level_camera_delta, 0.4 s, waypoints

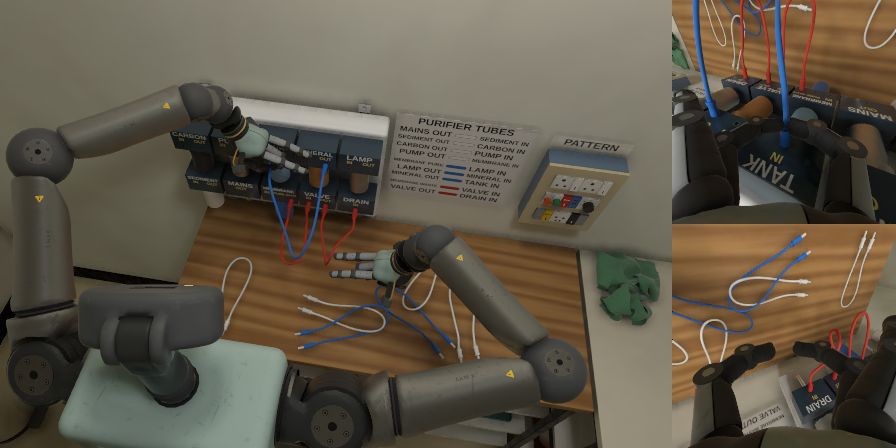R 104 1079 571, -35 92 20, -91 -38 15, 18, tips 0 -18 128, 23 102 129, 0 17 130, -23 102 130. L -138 946 800, 44 90 2, -88 43 20, 1, tips 0 12 129, 23 -96 135, 0 -7 131, -23 -94 136. Base. Camera 1329, 1 83 56, 100 -2 0

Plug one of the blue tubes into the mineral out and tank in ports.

R500500500500500500501t500500500i500500500m500500500r500501499 L500500500500500500508t500504499i500495496m500493499r500492494 B500500500
